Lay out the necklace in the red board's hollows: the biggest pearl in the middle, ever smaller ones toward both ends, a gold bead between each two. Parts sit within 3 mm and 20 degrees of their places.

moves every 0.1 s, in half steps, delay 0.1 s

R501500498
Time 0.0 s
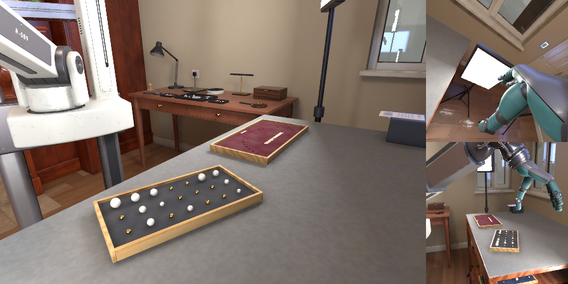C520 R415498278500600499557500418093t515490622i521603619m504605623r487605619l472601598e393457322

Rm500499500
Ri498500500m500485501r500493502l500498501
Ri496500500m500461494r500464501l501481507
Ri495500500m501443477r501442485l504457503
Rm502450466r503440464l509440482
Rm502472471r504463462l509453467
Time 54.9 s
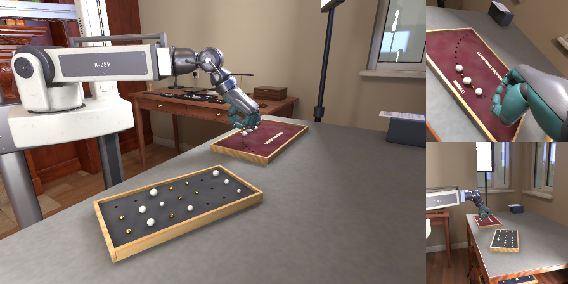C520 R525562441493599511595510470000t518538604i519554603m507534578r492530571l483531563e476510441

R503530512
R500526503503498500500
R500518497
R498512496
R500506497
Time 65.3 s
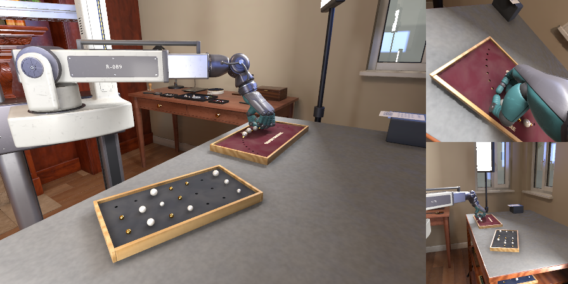C520 R542569466487599508584515448000t518537604i520555603m507534578r492530572l482531563e498515469

R500496497i499503501m500500501r500500501l500500501
R500486497t500496500i499506501m500501503r500501503l500500503
R497474495t500492501i498509502l500501506
R491462483500496500500t499490500i498510502m500501503r500501503
R483458464500494500500t500493500i499508501m500501503r499501503l500501502
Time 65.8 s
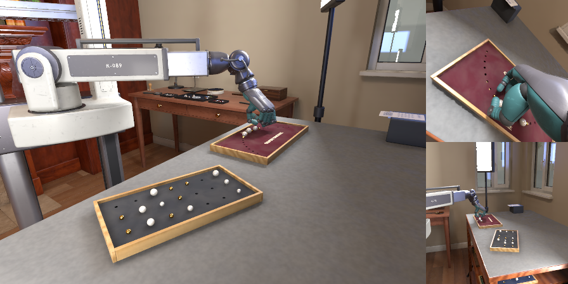C520 R541566465487599508584515448004t517530604i518563605m507535581r492531575l482531567e498513469

R472466435500492500500t500498499m500501503l500501502
R461478414498490499500m500501503r500500502l500501502
R455490401500490497500r500500501
R452496399500490497500m500500502
R455500399500490500500
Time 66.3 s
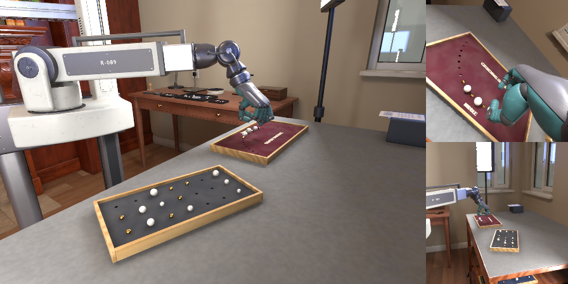C520 R533560446488599507588514456011t517527603i517569605m507536585r491531578l482532570e489507454

R455500399500490500500m500500502
R455500399498490499500
R452500399498490499500
R452500399498490499500
R454500400498490499500
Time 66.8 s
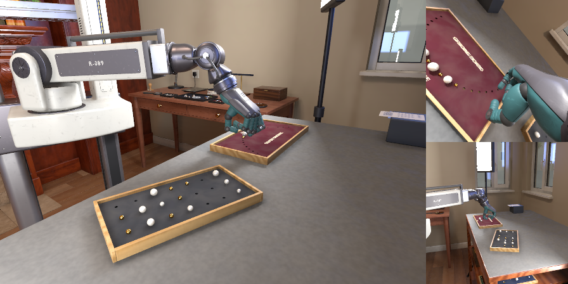C520 R521560420488599506592513464011t517527603i517569605m507536587r491531578l482532570e476507431

R455500399498490499500
R455500399498490499500
R454500400498490499500
R455502401498490499500
R459510412500490500500
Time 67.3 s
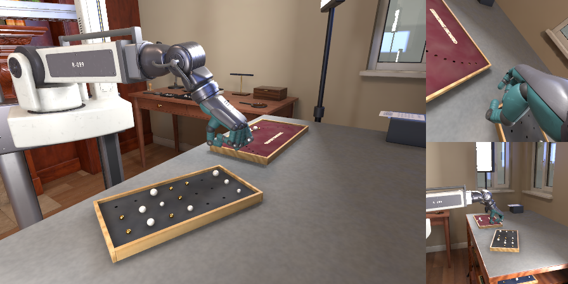C520 R509560394490599504596511473011t517527603i517569605m507536587r491531578l482532570e465508409

R467516428500492500500
R479520456498492499500
R489518476497494500500
R494512488
hold
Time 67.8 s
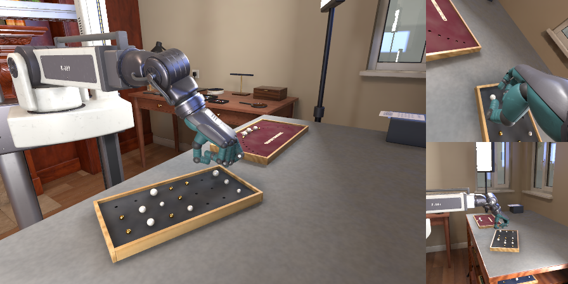C520 R503564381490599502597510480011t517527603i517569605m507536587r491531578l482532570e460511395

R498500499500500500500
hold
R501502498t500501501i500498500
R501512498t500505501i500495500
R498522499
R498526499i501495500
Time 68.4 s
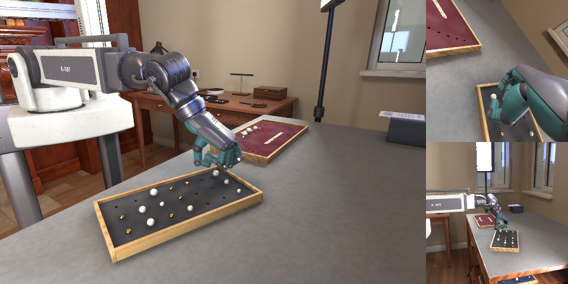C520 R503566381490599502597511480007t517529604i518566605m507536587r491531578l482532570e460512395

R500520497i501495499
R500512497t500501500i501495499
R498506499t500502500i501495499
Rt500503499i500495499
Rt500504499i499500500
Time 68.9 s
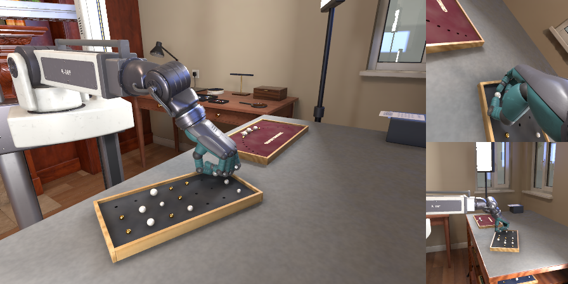C520 R503569381490599502597510480000t517533605i519559604m507536587r491531578l482532570e460516395

R500502497t500501498i500499499m500500499r500500499
Rt501501498i501498499m500499496r500499496l501499497
Rt501502499i501497499m500498496l501499496
Rm500498496r500499496
R498496499i500497499m500498496r500499496l501500497
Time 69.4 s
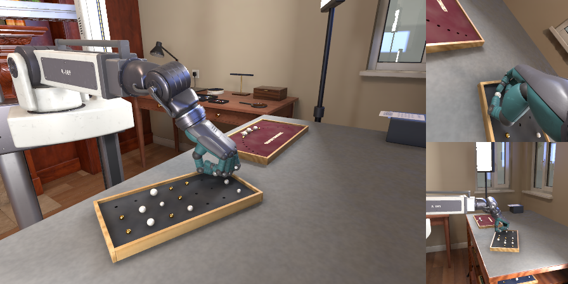C520 R503570380490599502597510480000t518534604i520558603m507535583r491531575l482531567e460516395

R498490499
R500484497m500499497r500499496l501500498
R500480497t499501499
R500482497m500500498r500500497
R500486497
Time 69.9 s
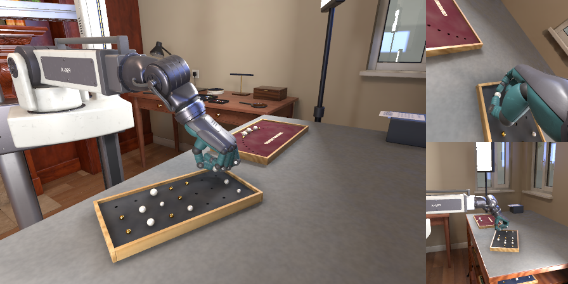C520 R503566381490599502597511480000t518534604i519558604m507533579r492529571l483531563e460514395

R500492497
hold
hold
hold
R502488507500496500500
R506476518500494500500
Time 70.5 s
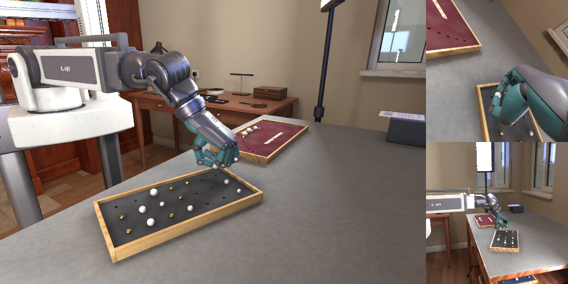C520 R503565381490599502597511480000t517534604i519558604m507533578r492530570l483531563e460512395

R515474540500492500500
R524482560501492498500
R531490577503490500500
R532494586502488501500
R534498590500488500500
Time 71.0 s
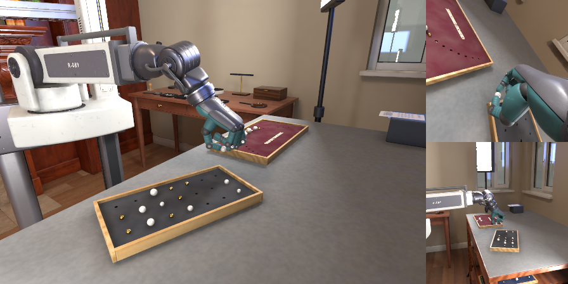C520 R509560396489599501599511488000t517534604i519558604m507533578r492530570l483531563e463508404

R535500591501490498500
R535500591501490498500
R534500590503490500500
R535500588503488500500
R533502587501488498500
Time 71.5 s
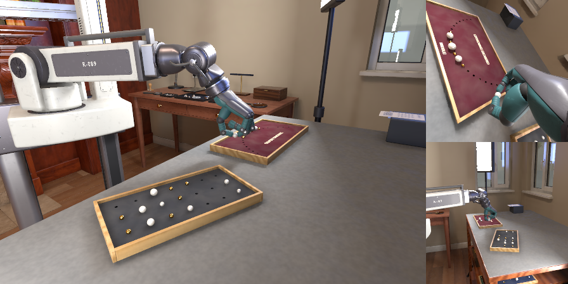C520 R518560420489599500599511498000t517534604i519558604m507533578r492530570l483531563e471508422

R531508580501490498500m500500499r500500498l501500500
R527514567503492500500
R518522545503492500500
R510528526501492498500
R504528511
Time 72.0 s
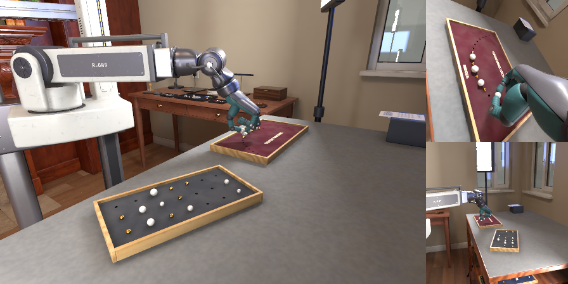C520 R524563438489599499599511506000t517534604i519558604m507533577r492530570l483531562e478510436

R502526501
R500520497
R500512497
R500506497
hold
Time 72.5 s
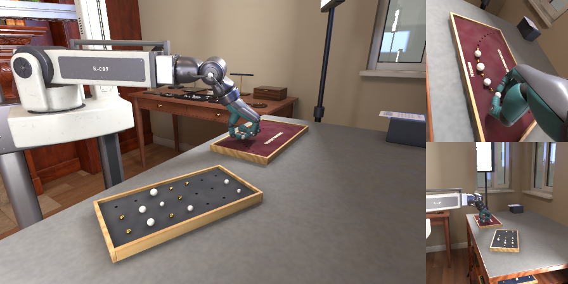C520 R525569439490599499599510508000t517534604i519558604m507533577r492530570l483531562e478515437

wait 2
R498500496t500500499i500498499r500500499l500500501
Rt500501500i500499500r500500501l500500501
Rt500499500i500501500r499500500l501500500
R500500497r500500499l501500500
Rt500498500i500501500r500500499
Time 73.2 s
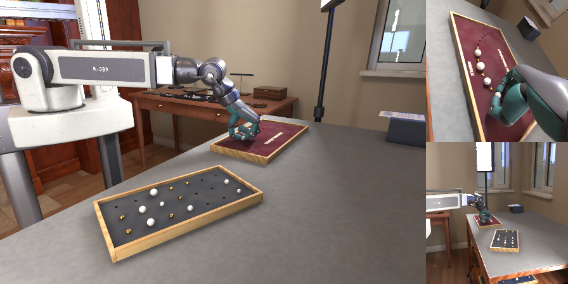C520 R525569439490599499599510507000t517534605i519559604m507533577r492530571l483531563e478516437

Rt500498500i500501500
hold
R500490497t500496500i499504501
R498478496t500493500i499508501m500501503r500501503l500500502
R495464483500498500500t500495500i499508501m500502505l499501506
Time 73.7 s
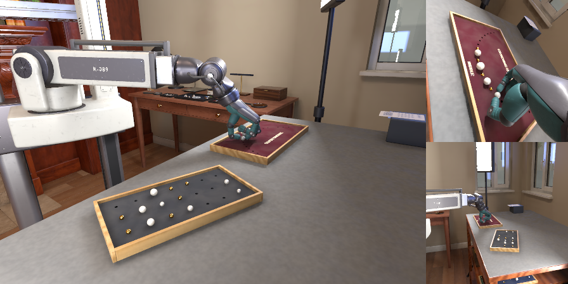C520 R525569438490600499599510507002t518531604i519561604m507533577r492530570l483531562e478515437

R490458467500496500500m499503505r499501503
R480464438500494500500m499501503r499501503l500501506
R469478413501494498500m500501503r499501503
R461490401501494498500
R458496398500494500500m500501502r500500501
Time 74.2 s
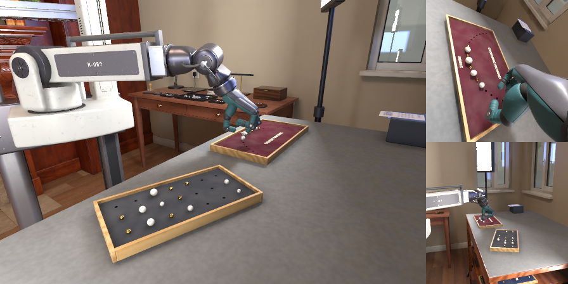C520 R521560427491600499599509511012t518526604i518569605m506536583r491531576l482531569e474508427

R454498400500494500500m500501502r500500501l500501501
R451500403500494500500
R446500407500494500500m500500502
R442500409498494499500
R436500409500494497500
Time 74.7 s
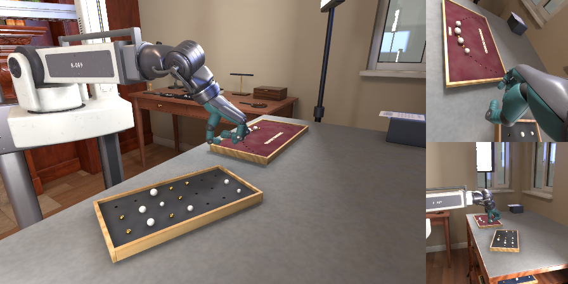C520 R509560402492600499598508517012t518526604i518569605m507537586r491532578l481532570e464508405

R433500410500494500500
R431500413500494500500
R427500415500494500500
R421502416500494500500
R420504417500494500500
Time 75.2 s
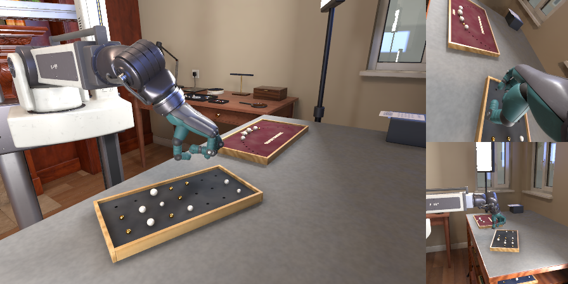C520 R491560379494600499597506522012t518526604i518569605m506536587r491532578l481532570e450509386

R426508429500494500500
R436514442500494500500
R457520461
R477522477499496502500
R490516490
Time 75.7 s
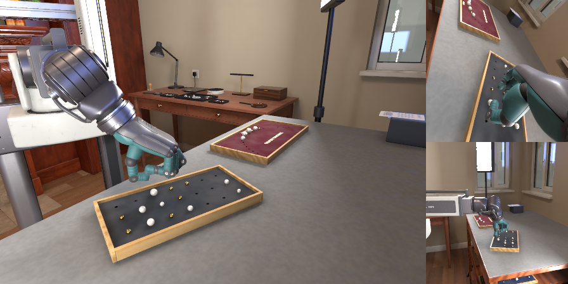C520 R474562362496600499596504527012t518526604i518569605m506536587r491532578l481532570e436511372

hold
hold
hold
R500512500t500503500i500497500
R500524500t500505500i500495500
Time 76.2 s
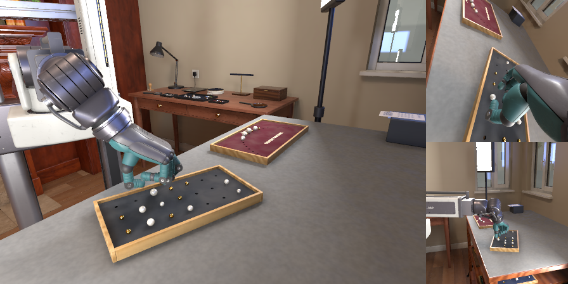C520 R473564361495600498596505528012t518526604i518569605m506536587r491532578l481532570e435513371

R501526498i500495499
R500520497t500503500i501495499
R500512497i501495499
R500506497t500502499i501495499
Rt500503499i500496499
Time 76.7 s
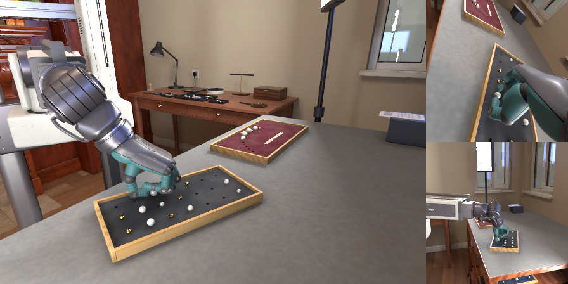C520 R473569361495600499596505528003t518531604i519561604m507536587r491532578l481532570e435517370

Rt500503500i500496500
Rt500501500i500500501
Rt500501499i500498499m500499498r500499498l501500499
Rm500498496r500499496l502499496
Rt500503499i500497499m500498496
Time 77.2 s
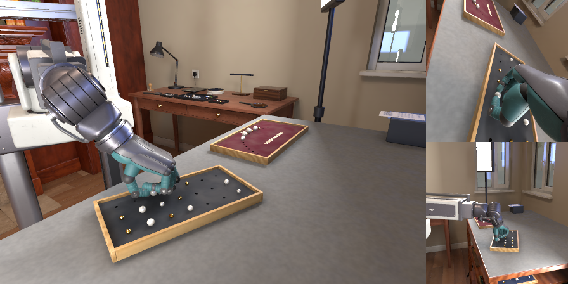C520 R473570361495600499596505528000t518533604i519558603m507536586r491531578l482532570e435517370

R498496499m500498496r500499496l501499496
R498490499t500502499m500499496r500499496l501500497
R501484498r500499496
R501480498m500500497r500499496
R500482500i501497498
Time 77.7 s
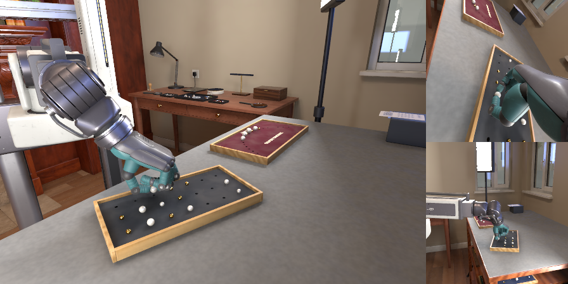C520 R473567361495600498596505528000t518535604i519559604m507534580r491530572l483531564e435515371

R498486499
hold
hold
hold
R511486506500502500500
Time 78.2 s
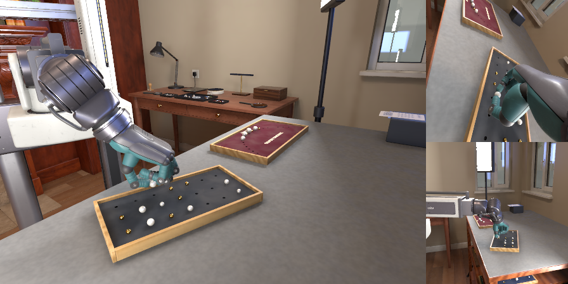C520 R473565361495600498596505528000t518535604i519559604m507534578r492529571l483531563e435513371

R523474516500506500500
R546474536500508500500
R562482551502508501500
R561490552502506501500
R551496545500506500500
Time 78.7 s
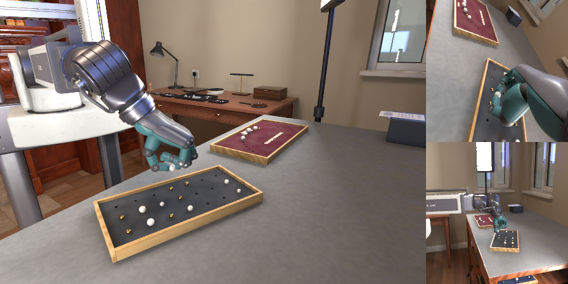C520 R483560370494600499597506523000t518535604i519559604m507534578r492529571l483531563e442509377

R545500540
R545500540501504498500
R545500540501506498500
R542500540500506500500
R540500539500504500500
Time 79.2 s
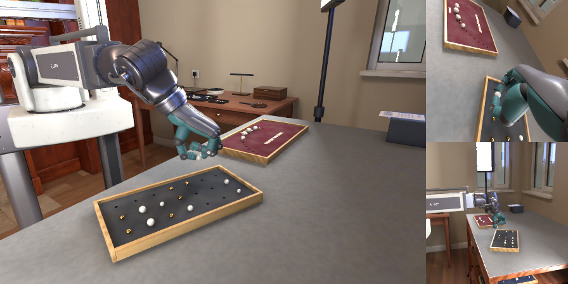C520 R495560381493600499598507518000t518535604i519559604m507534578r492529571l483531563e452509388

R542500543500504500500
R554500558500506500500
R568500576500510500500
R573500585500510500500
R572500587501510498500
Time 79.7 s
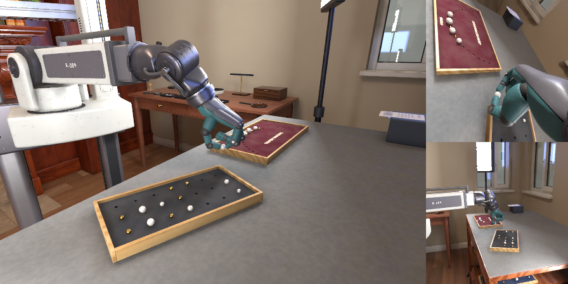C520 R510560398492600499599508512000t518535604i519559604m507534578r492529571l483531563e463508401

R566498587501508498500
R562498589502508501500
R559500590502510501500
R558500591500510500500
R552500592501510498500
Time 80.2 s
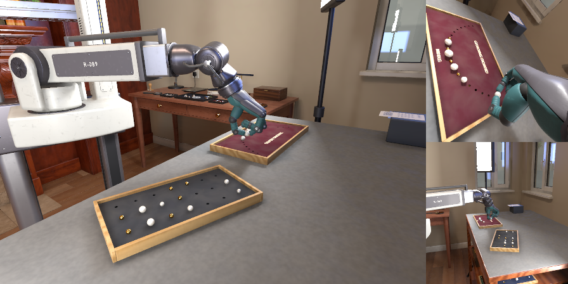C520 R527560422491600500600509504000t518535604i519559604m507534578r492529571l483531563e478508421

R550498592501510498500
R547498593500508500500i500496498m500499499r500500497l501500500
R544500596500508500500
R540500595502510501500
R536502594502510501500
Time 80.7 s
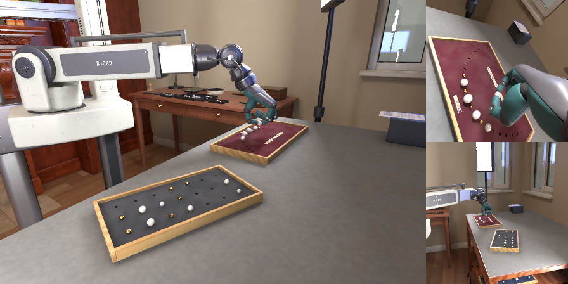C520 R539560447490600500599510495000t518535604i519559604m507533578r492530570l483531562e490508444

R529506586500508500500
R523512574501508498500
R515522552503508500500
R510530533502506501500
R505530514
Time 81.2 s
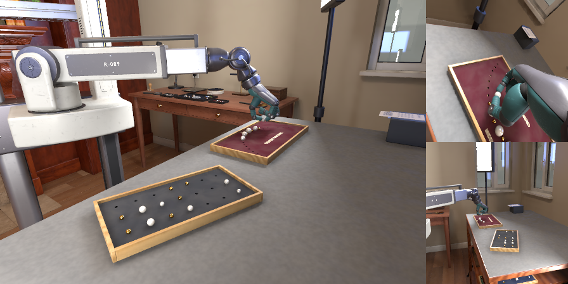C520 R545563467490599501599511487000t518535604i519559604m507533578r492529570l483531562e498510462

R500526503
R500518497
R500512497
hold
hold
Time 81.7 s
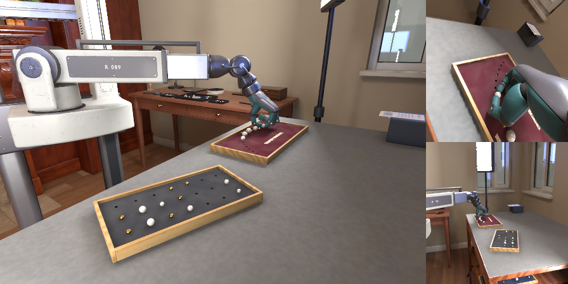C520 R546569468489599501599511487000t518535604i519559604m507533578r492529570l483531562e498515464

hold
R499500494t500500499i500498499r500500499l500500501
Rt500499500i500500501r500500501l501500500
Ri500501500r499500500l501500500
R500500497r500500499l501500500
Rt500499500i500501500r500500499l500500501
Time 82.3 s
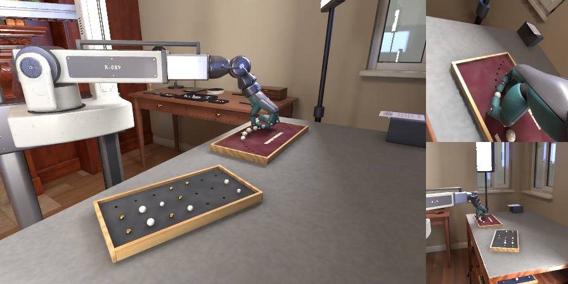C520 R546569468489599501599511487000t518533604i519560604m507533578r491529571l483531562e498515464

Rt500498500i500501500l500500501
R500498497l500501500
R500488497t500496500i499505501l500501500
R498476496t500498500m500501502r500500501l500500502
R495464483500502500500m500501503r500501503l500500502
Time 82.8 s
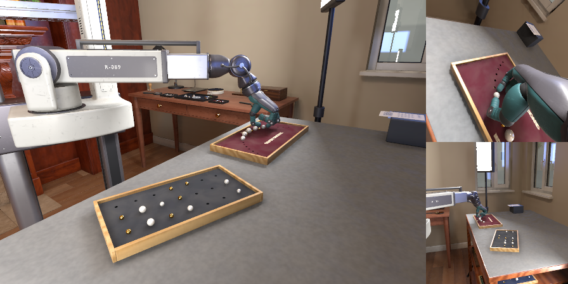C520 R546568468489599501599511487003t518530604i518563605m507533578r492530571l482531562e498515464

R492458465501504498500m500501503l500501504
R482464438501504498500m500501503r500501503l500501502
R472476412498504499500m500501503r500501503l500501502
R466490400498504499500m500501503r500501503l500501502
R465498399500504500500m499501503r500500503l500500505
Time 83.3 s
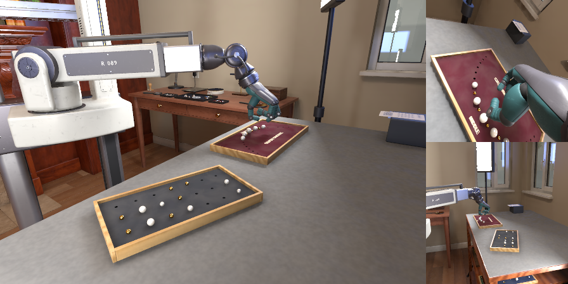C520 R541560453491600501598509484006t518530604i518565605m507535582r492531575l482532566e494508455

R462500399500504500500m499501503
R461498401498506499500m500501503l500500503
R458498401498506499500
R455500401
R454500403500504500500
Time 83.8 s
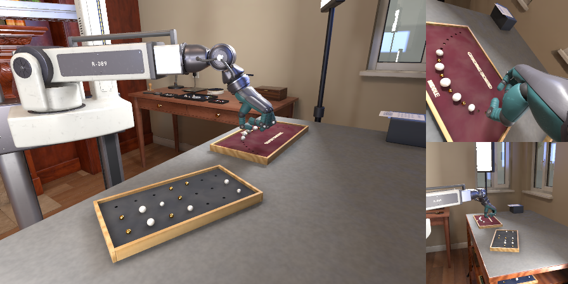C520 R531559427492600502598508480006t518530604i518565605m507536586r492531578l482532570e484508435

R453500405498506499500
R450500405498506499500
R448500404
R446500404500504500500
R444500406498506499500
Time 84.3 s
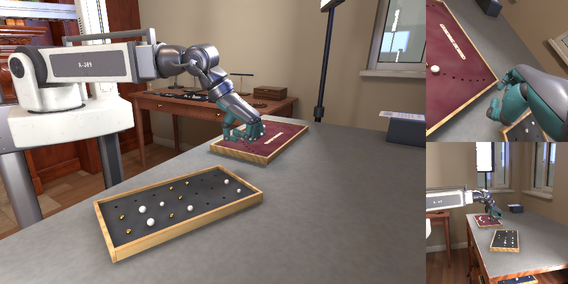C520 R519559403493600502597507476006t518530604i518565605m507536586r492531578l482532570e473508416

R440500408497506500500
R438500408499504502500
R436500409500504500500
R436500409498506499500
R432502409498506499500
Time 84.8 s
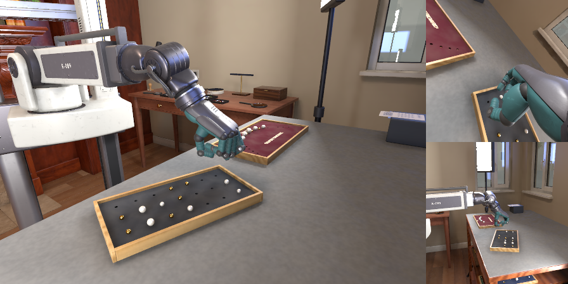C520 R503560379494600502596506472006t518530604i518565605m507536586r492531578l482532570e459509398

R429504412
R436508422500504500500
R448514437499506502500
R465520457
R480520477497502500500
